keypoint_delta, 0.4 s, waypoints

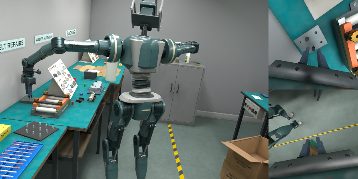R 220 399 1980, 0 100 0, 9 0 100, 22. L -653 573 1483, 0 100 0, 75 0 -66, 27. Base. Camera 644, 4 30 95, 99 -12 0

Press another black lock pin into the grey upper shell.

R500499501501501500500501500 L502516500500500500500500500 B500500500
